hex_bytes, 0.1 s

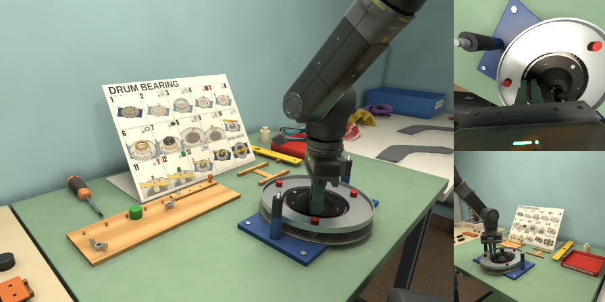R 193 335 590, 0 100 -1, 7 1 100, 7. Base. Camera 1239, 1 34 94, 100 -2 0

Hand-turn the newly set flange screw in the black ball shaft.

7FF7FF8007F5818A53CBB800800800
